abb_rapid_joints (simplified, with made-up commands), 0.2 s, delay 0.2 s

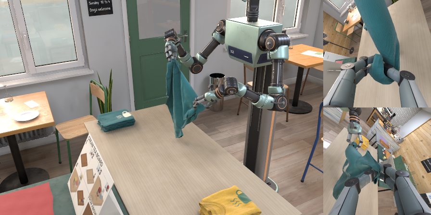R joints 30 17 118 72 -91 12, 540 -102 522, 39 83 -41, 70 2 71, 0, tips 0 -5 147, 12 4 147, -12 6 149. L joints 5 18 118 53 -81 6, 521 160 315, 47 -60 -65, -82 -3 -57, 2, tips 0 8 143, 12 -9 145, -12 -11 146. Torso joints 858. Base. Camera 1296 1444 1035, -36 -83 -43, -91 42 -4
T_ROB_R: MoveAbsJ [29.5,16.9,117.6,71.7,-90.6,12.3], v10, fine, tool0;
T_ROB_R: g_MoveTo 0.0;
T_ROB_R: Set_thumb [0.0,-5.1,146.5];
T_ROB_R: Set_index [11.5,4.3,146.6];
T_ROB_R: Set_middle [-11.5,6.1,148.7];
T_ROB_L: MoveAbsJ [5.0,18.4,117.9,52.7,-81.3,6.0], v10, fine, tool0;
T_ROB_L: g_MoveTo 1.6;
T_ROB_L: Set_thumb [0.0,8.3,142.6];
T_ROB_L: Set_index [11.5,-9.3,145.1];
T_ROB_L: Set_middle [-11.5,-11.3,145.7];
Set_torso [858.0];
Set_base [0.0,0.0,0.0];

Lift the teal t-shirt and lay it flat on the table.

T_ROB_R: MoveAbsJ [35.2,15.5,119.9,68.8,-94.0,17.7], v150, fine, tool0;
T_ROB_R: Set_thumb [0.0,21.6,130.2];
T_ROB_R: Set_index [11.5,-14.2,136.8];
T_ROB_R: Set_middle [-11.5,-18.1,135.8];
T_ROB_L: MoveAbsJ [5.9,12.3,115.1,50.1,-82.8,1.8], v150, fine, tool0;
T_ROB_L: g_MoveTo 0.0;
T_ROB_L: Set_thumb [0.0,-8.8,133.3];
T_ROB_L: Set_index [11.5,5.5,138.1];
T_ROB_L: Set_middle [-11.5,5.2,138.4];
Set_base [0.0,-0.2,0.0];
